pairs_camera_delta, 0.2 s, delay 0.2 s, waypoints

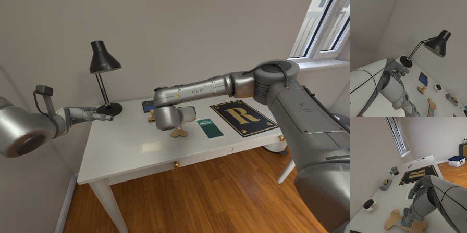R 33 -19 727, -20 2 98, 97 -12 20, 15, tips 16 28 123, 18 73 123, 7 47 80, -11 43 71. L -258 -10 509, 64 -5 77, 77 14 -63, 104, tips 9 10 133, 25 -112 135, 6 -113 135, -11 -113 131. Camera 541, 0 -82 -57

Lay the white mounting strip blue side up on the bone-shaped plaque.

R: position x=+0 y=+0 z=+1 rotation rx=-0.6 ry=+0.4 rz=-0.1 grip=-1 thumb thumb_x=+0 thumb_y=+0 thumb_z=+0 index index_x=+0 index_y=-1 index_z=+1 middle middle_x=+0 middle_y=+0 middle_z=+0 ring ring_x=+0 ring_y=+0 ring_z=+0 | L: position x=+0 y=+0 z=+0 rotation rx=+0.1 ry=-0.1 rz=+0.0
